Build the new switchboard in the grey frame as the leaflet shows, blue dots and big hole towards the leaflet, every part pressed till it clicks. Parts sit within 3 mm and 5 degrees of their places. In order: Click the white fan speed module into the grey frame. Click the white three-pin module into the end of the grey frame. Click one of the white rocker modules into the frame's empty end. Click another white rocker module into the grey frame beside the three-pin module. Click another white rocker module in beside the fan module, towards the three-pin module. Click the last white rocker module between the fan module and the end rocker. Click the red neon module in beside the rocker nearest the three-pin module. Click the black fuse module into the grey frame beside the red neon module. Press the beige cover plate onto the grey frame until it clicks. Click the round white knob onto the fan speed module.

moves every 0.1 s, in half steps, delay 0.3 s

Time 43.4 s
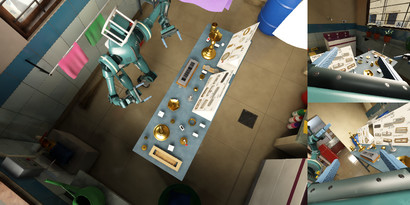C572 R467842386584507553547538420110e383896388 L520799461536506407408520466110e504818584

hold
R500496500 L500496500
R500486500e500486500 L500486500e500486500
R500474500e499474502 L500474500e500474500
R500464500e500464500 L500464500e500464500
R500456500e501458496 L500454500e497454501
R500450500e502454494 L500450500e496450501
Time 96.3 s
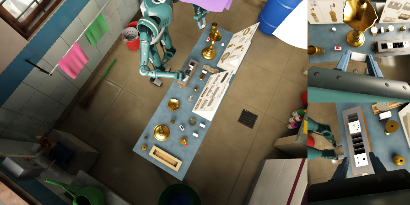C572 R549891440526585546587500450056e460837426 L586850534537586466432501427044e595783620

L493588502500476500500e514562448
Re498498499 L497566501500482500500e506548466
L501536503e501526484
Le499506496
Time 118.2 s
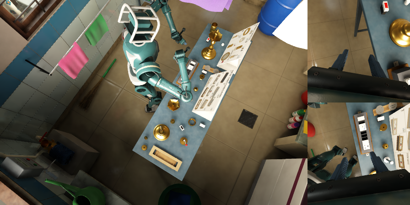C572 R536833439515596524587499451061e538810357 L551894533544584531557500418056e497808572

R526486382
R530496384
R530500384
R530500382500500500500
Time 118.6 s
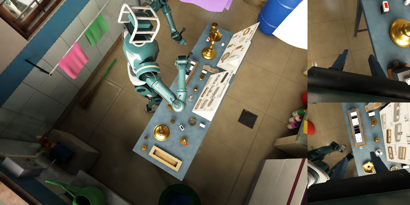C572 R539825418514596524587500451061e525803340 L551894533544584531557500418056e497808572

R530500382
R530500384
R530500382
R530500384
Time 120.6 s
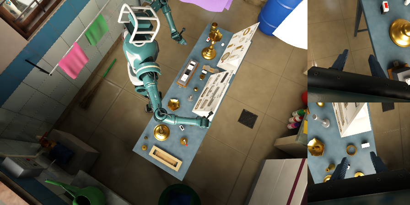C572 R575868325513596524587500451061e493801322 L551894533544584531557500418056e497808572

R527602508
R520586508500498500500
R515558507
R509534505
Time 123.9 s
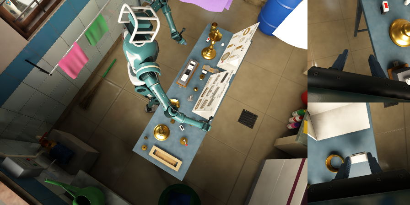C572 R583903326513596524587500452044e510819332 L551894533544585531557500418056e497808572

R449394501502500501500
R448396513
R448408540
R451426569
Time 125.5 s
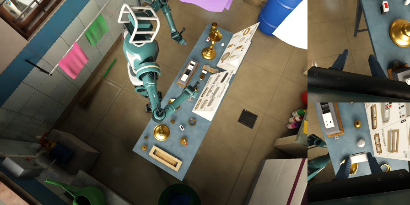C572 R553865386514596524587500451044e490799322 L551894533544584531557500418056e497808572

R481500616
R481502616
R483500616
R483502616
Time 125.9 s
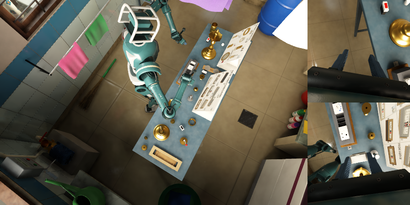C572 R549865412514596524587500451044e507812329 L551894533544584531557500418056e497807572

R487510615e576542605
R495524611
R512546596
R530568578
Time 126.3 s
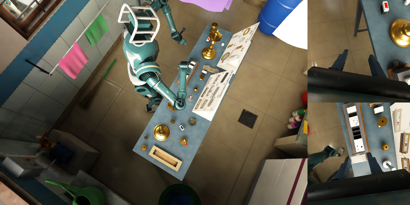C572 R545865438514596524587500451044e526826348 L551894533544584531557500418056e497808572

R544586553
R554594529503502499500
R553588512
R545574503
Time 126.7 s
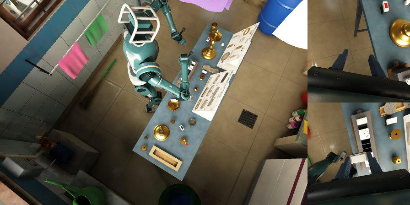C572 R549877458513596524587500451044e536834369 L551894533544584531557500418056e497808572

R529550501
R517528499500500500500
R509514499
hold
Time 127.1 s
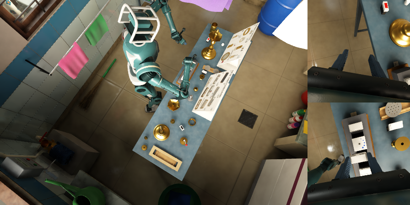C572 R559895461514596524586500450044e534840374 L551894533544584531557500418056e497808572

hold
hold
R499502497
R497506497
R499508497
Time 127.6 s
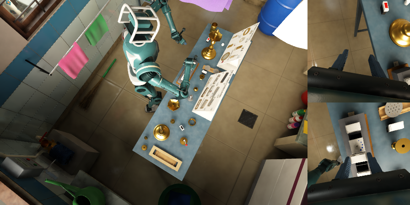C572 R561897461514596524586500450044e534841375 L551894533544584531557500418056e497808572

R501510498
R501516498
R500522500
R499526502
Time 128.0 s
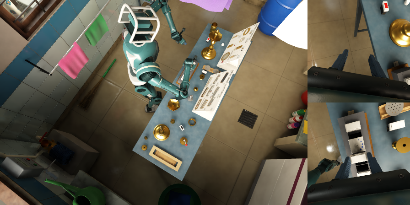C572 R560899461514596524586500450044e533842375 L551894533544584531557500418056e497808572

R500528500
R501528498
R500530500
R500528500
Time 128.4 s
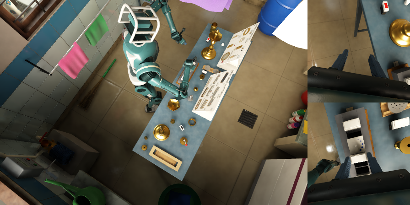C572 R560903461514596524586500450044e532843375 L551894533544584531557500418056e497808572

R500528500
hold
R501518498
R501508498497500501500
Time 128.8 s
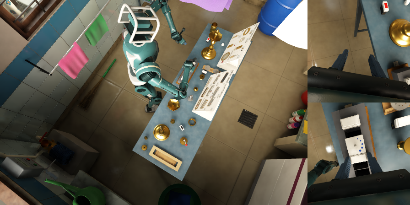C572 R560907461514596525586500450044e531845376 L551894533544584531557500418056e497808572

R501498498
R500496500
hold
hold
hold
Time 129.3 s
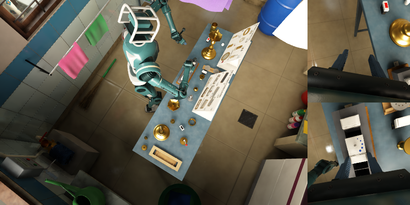C572 R560907461514596524586500450044e531845376 L551894533544584531557500418056e497808572

R501496498500500500512
hold
hold
hold
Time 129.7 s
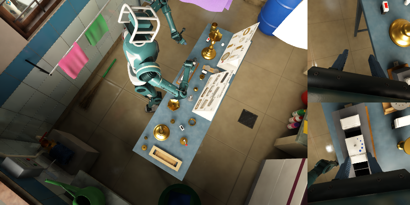C572 R560907461514596524586500450044e532845376 L551894533544584531557500418056e497808573

R500498500
R500480500
R505460504500498500500
R529458522508488496500
R555466540515478492505
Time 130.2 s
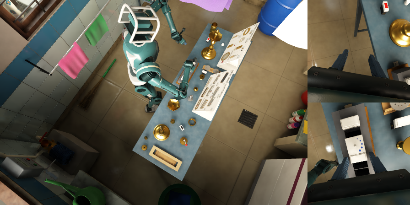C572 R561906461514596524586500450056e532844376 L551894533544584531557500418056e497808572

R569476547519474491500
R573484550519472493500
R572488552519474493500
R570488551521476494500
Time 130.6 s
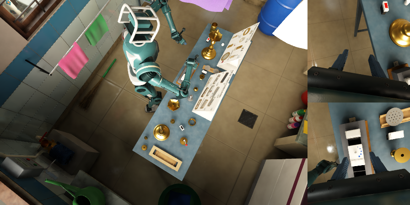C572 R567898465515594530591500457061e535841377 L551894533544584531557500418056e497808572

R558490541516478495500
R541494529512484495500
R522496515507492498500
R507498504
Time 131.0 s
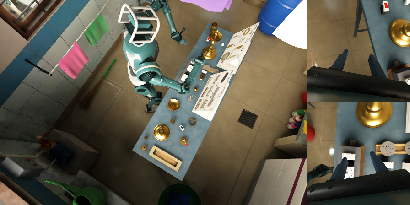C572 R584895478510587548598500479061e539839389 L551894533544584531557500418056e497808572

hold
hold
R500502500 B501502497
B502507488
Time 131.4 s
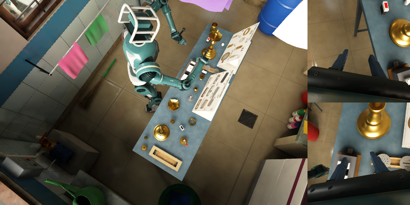C572 R588894481508585552599500484061e539838392 L551894533544584531557500418056e497808572

B505514475
B508521462
B510526453
B511530447
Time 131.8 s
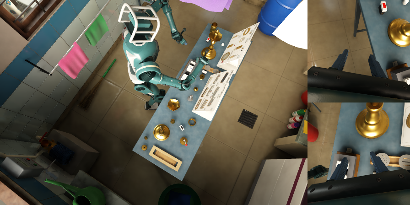C572 R590894478511585552598500480061e537838392 L555894532545584529554500416056e502808574

B511531445
B512531444
B511528449
B509524456
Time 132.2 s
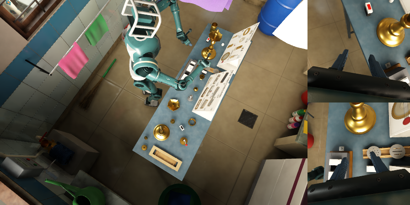C572 R595894471517585550594500467061e532838392 L567894529549584523542500409056e518808577

B507519465
B505513477
B502505490
hold
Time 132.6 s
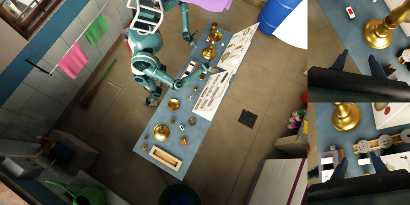C572 R599894461525585546589500453061e524838393 L580894523551585515528500404056e539808578

hold
hold
hold
hold
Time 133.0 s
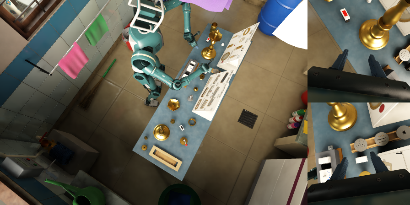C572 R599894459526585546587500451061e522838393 L582894521552584514526500403056e545808577

hold
R500516500
R500534500
R500542500
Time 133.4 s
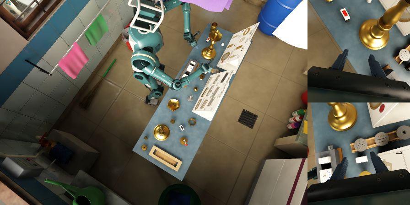C572 R599894459526585546587500451061e522838393 L582894521552584514526500403056e545808577

R500538500
R498528499
R499516502
hold
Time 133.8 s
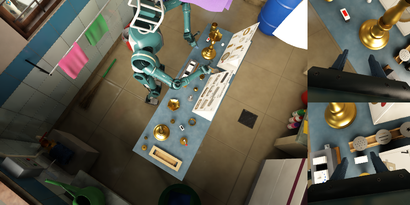C572 R599901459526585546587500451061e522841395 L582894521552584514526500403056e545808577

hold
hold
R501522496
R501542496
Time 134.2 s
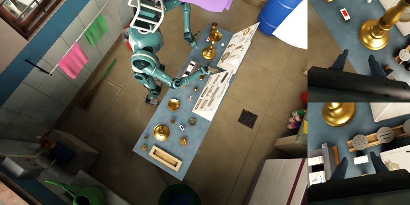C572 R599904459526585546587500451061e521842397 L582894521552584514526500403056e545808577

R501540498
R502524501
hold
hold
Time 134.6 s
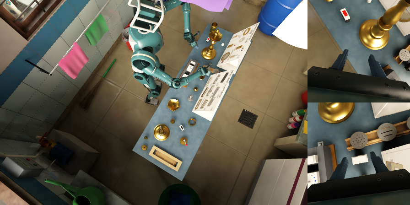C572 R599911459526585546587500451061e521844400 L582894521552584514526500403056e545808577

R500500500500500500479
hold
hold
hold
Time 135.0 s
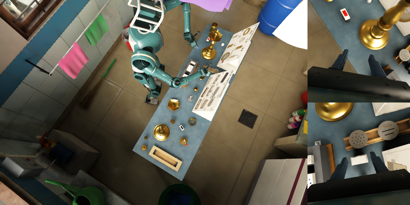C572 R599912459526585546587500451055e521844400 L582894521552584514526500403056e545808577

R500496500
R500472500
R501450498500500500494
R501462498
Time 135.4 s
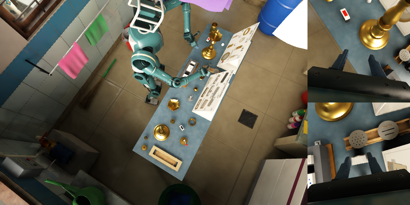C572 R599912459526585546587500451044e521844400 L582894521552584514526500403056e545808577

hold
R500498500
hold
hold
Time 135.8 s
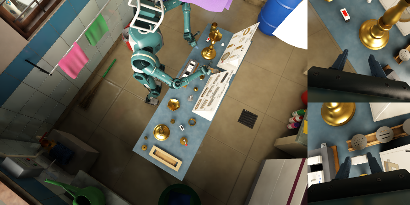C572 R599904459526585546587500451044e521842397 L582894521552584514526500403056e545808577

hold
R482482511 L496472513500508500505
R461464524500502500500 L491442531500516500500
R443456535 L485430550500520500500
R430458543 L482430564500522500500
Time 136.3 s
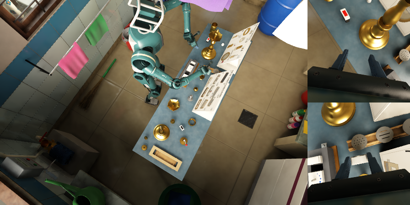C572 R599904459526585546587500451044e521842397 L582894521552584514526500403056e545808577

R423472545 L502430568500524500500e399478588
R421486547 L527432567500526500500
R430502543500500500500 L556438557500526500500
R443514535 L579446543500524500500
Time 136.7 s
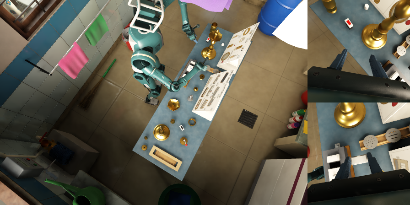C572 R588896466527585546587500450044e518841390 L579880531553584506511500401061e532800593

R461514524 L592454533502524501500
R479510512 L597464526503526499500
L598484522501526498500
L595510523500524500500e545488470
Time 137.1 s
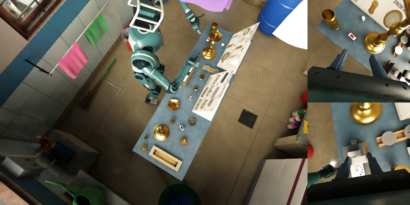C572 R572895475527585545586499450044e515844388 L590866544553585495492499400061e517797603

L574550519500524500500
L545580510501526498500
L520604504503526499500
L504610499503524499500
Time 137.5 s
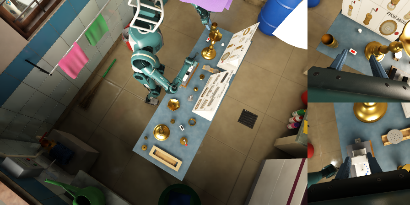C572 R569897476527585546587500450044e514846388 L614864550550585485471500404061e527795597

L497612497502524501500
L497608497502524501500
R499500502 L496592499500520500500
L496566499500516500500
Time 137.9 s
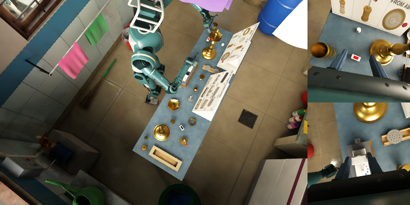C572 R569897476527585545587500450044e514846388 L618886551547585476453500411061e534804591

L496536499
hold
hold
hold
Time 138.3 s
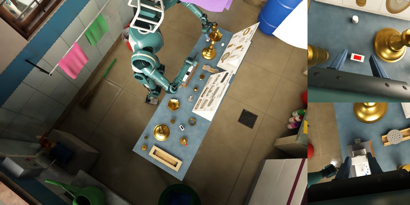C572 R569897477527585545587500450044e514846388 L618904550543585469442500419061e536814587

R501508498500502500500
R501518498
R501522498
R500522500
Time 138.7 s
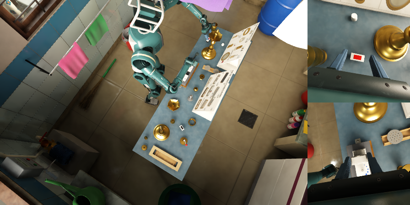C572 R569897477527585546587500450044e514846388 L617904550543585469442500419061e536814587

R500526500
R498530499
R499530497
R501532498
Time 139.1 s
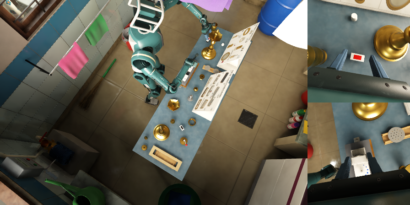C572 R570901476527585545586500449044e513848389 L617904550543585470442500419061e536814587

R501530498
R499526497
R499524497
R499522497
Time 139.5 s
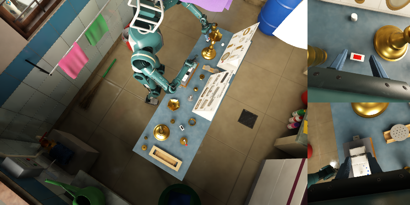C572 R570906476528584546586499449044e512849390 L617904550543585470442500419061e536814587

R499512497
R499502497 L502502501
R499500497
hold
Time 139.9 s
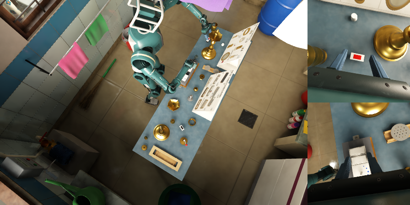C572 R570906476528584547586499449044e512850390 L617904550543585470442500419061e536814587

hold
hold
L500524500
L499546497
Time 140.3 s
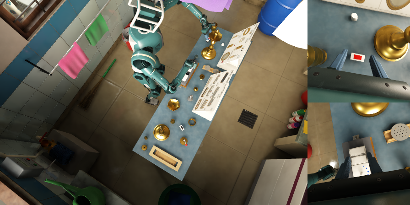C572 R570906476527584546586499449044e512850390 L617904550543585470442500419061e536814587

L499542497500502500500
L500526500
L500512500
hold
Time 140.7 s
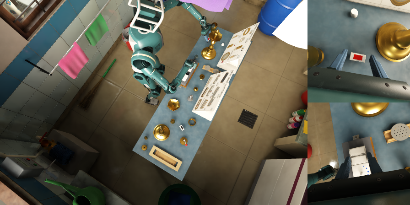C572 R570906476527585546586499449044e512850390 L617911550542585469441500419061e537819585

hold
R499500497497500501512 L500500500500500500479
hold
hold
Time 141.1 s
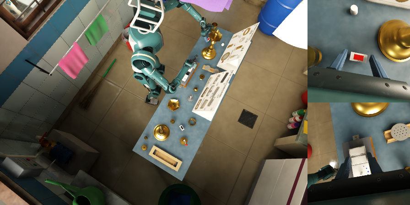C572 R570906476527585546586499449044e512850390 L617913550542585469441500419061e537820584

hold
R499496502 L498494499
R499478502 L498470499
R502462501 L500450500500500500494
